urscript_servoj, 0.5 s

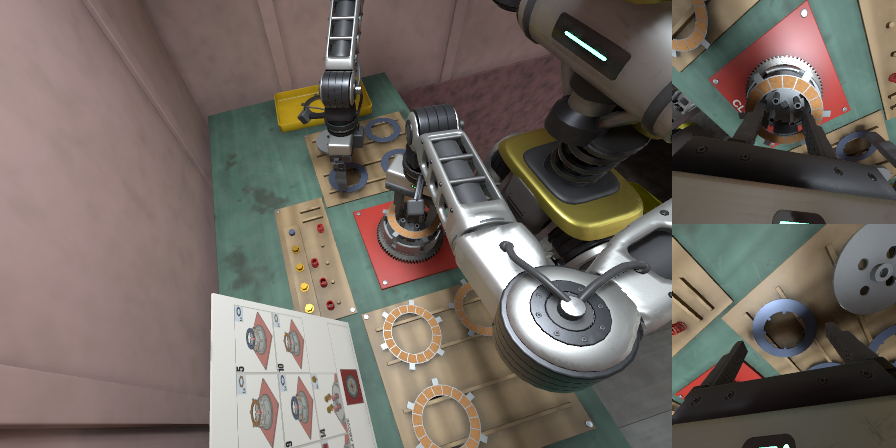R joints 100 45 -124 111 -93 62 -92, 393 -200 45, -1 0 -100, -40 -92 0, 110. L joints 82 17 -96 115 -101 85 -36, 310 3 87, 0 0 -100, 70 -71 0, 53. Torso joints 467. Base. Camera 505 312 599, -7 -54 -84, -96 26 -9
servoj([1.7373, 0.7890, -2.1720, 1.9451, -1.6313, 1.0817, -1.5970]) # right
rq_move(0) # right
servoj([1.4290, 0.2929, -1.6841, 2.0135, -1.7606, 1.4920, -0.6254]) # left
rq_move(132) # left
set_torso([0.467])
set_base([0.000, 0.000, 0.0000])

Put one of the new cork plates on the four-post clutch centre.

servoj([1.7004, 0.7792, -2.1819, 1.9233, -1.6607, 1.0539, -1.5933]) # right
servoj([1.3858, 0.2882, -1.7270, 1.9889, -1.8199, 1.4550, -0.6328]) # left
rq_move(122) # left
